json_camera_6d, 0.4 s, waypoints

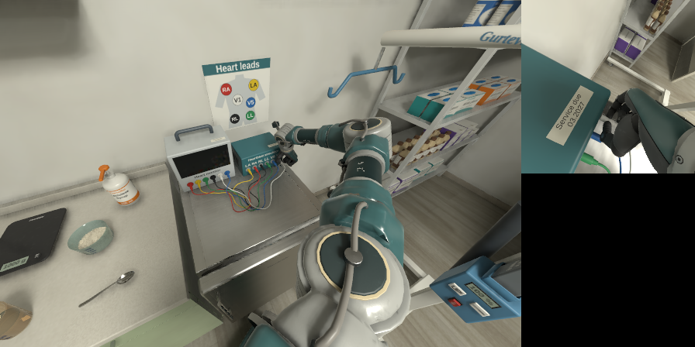R 101 -50 884, -41 62 67, 83 -6 55, 0, tips 18 35 106, 19 55 108, 6 45 63, -10 43 56, -22 42 51. Base. Head -53 44. Camera 1470, 0 -71 -70
{"arm": {"position": [0.101, -0.050, 0.884], "rotation": [-0.383, -0.783, 0.490, 0.830, -0.059, 0.555], "gripper": 0.000, "thumb": [0.018, 0.035, 0.106], "index": [0.019, 0.055, 0.108], "middle": [0.006, 0.045, 0.063], "ring": [-0.010, 0.043, 0.056], "little": [-0.022, 0.042, 0.051]}, "base": [0.000, 0.000, 0.000], "head": [-0.924, 0.772]}

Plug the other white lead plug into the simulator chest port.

{"arm": {"position": [0.100, -0.054, 0.887], "rotation": [-0.367, -0.787, 0.495, 0.838, -0.049, 0.544], "gripper": 0.000, "thumb": [0.021, 0.054, 0.094], "index": [0.023, 0.037, 0.094], "middle": [0.006, 0.044, 0.064], "ring": [-0.010, 0.044, 0.056], "little": [-0.022, 0.042, 0.051]}, "base": [0.000, 0.000, 0.000], "head": [-0.923, 0.772]}
